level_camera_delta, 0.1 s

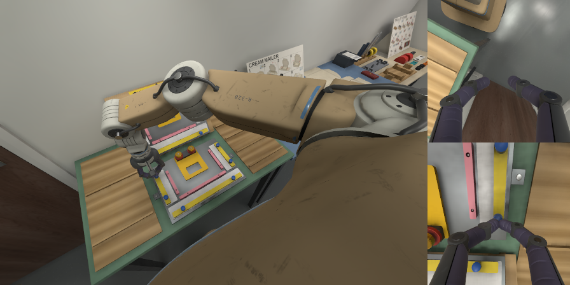R -228 584 301, 0 100 0, -85 0 -53, 0, tips 0 -7 145, 0 7 146. L -407 483 -73, 0 100 0, -43 0 -90, 26, tips 0 21 146, 0 -21 147. Base. Head -43 52. Camera 634, 0 79 61, 100 0 0

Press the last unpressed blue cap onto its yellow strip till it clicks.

R501512499500500500501t500505498i500493497 L500500500500500500499t500500500i500500500 B500500500 E501500
